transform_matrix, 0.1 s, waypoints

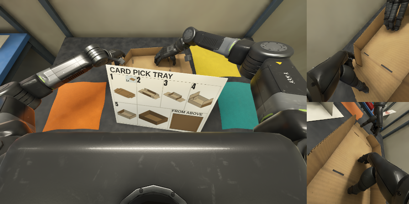R 560 -74 15, 12 2 -99, 1 100 2, 96, tips 15 -9 123, 20 99 126, 6 103 125, -12 107 122, -28 104 102. L 535 197 35, 10 -2 -99, -96 26 -10, 72, tips 15 13 123, 15 -105 123, 6 -44 74, -10 -40 66, -22 -39 60. Base. Head 0 66. Camera 58 3 573, 39 0 -92, 0 -100 0
right matrix: -0.993 0.014 0.119 0.560 0.016 1.000 0.017 -0.074 -0.119 0.019 -0.993 0.015; gripper: 0.096; thumb: 0.015 -0.009 0.123; index: 0.020 0.099 0.126; middle: 0.006 0.103 0.125; ring: -0.012 0.107 0.122; little: -0.028 0.104 0.102
left matrix: -0.264 -0.959 0.100 0.535 -0.965 0.263 -0.024 0.197 -0.003 -0.103 -0.995 0.035; gripper: 0.072; thumb: 0.015 0.013 0.123; index: 0.015 -0.105 0.123; middle: 0.006 -0.044 0.074; ring: -0.010 -0.040 0.066; little: -0.022 -0.039 0.060
base: 0.000 0.000 0.000
head: 0.001 1.152

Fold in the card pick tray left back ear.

right matrix: -0.995 0.008 0.102 0.556 0.004 0.999 -0.039 -0.082 -0.102 -0.039 -0.994 -0.001; gripper: 0.081; thumb: 0.017 -0.008 0.123; index: 0.022 0.093 0.127; middle: 0.006 0.091 0.128; ring: -0.012 0.106 0.121
left matrix: -0.267 -0.959 0.098 0.528 -0.964 0.266 -0.024 0.171 -0.003 -0.101 -0.995 0.034; gripper: 0.068; thumb: 0.016 0.013 0.123; index: 0.016 -0.098 0.125; little: -0.021 -0.039 0.059
head: 0.005 1.144
